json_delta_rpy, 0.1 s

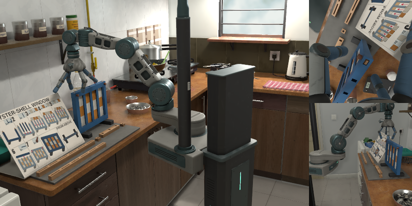R 589 280 1103, 1 0 -100, 99 10 1, 79, tips 0 -49 157, 124 0 139, 0 49 157, -123 0 139. Base. Camera -973 1100 1548, 72 -62 -30, -66 -75 -4

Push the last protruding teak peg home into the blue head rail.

{"arm": {"position": {"x": -17.3, "y": -10.8, "z": 3.6}, "rotation": {"roll": 0.0, "pitch": -0.1, "yaw": 2.1}, "grip": 0.50}}
